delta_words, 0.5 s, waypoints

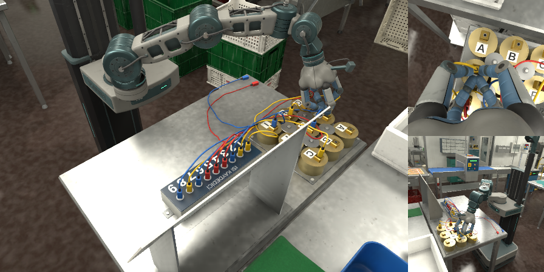R 375 632 754, 36 90 -24, -92 31 -23, 8, tips 0 -17 156, 18 0 156, 0 9 153, -9 0 152. Base. Camera 717, 0 71 71, 100 1 0

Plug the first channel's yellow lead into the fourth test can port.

R down 14 tipaway 0 close 8t500522487i467500477m500476482r524500482 B500500500
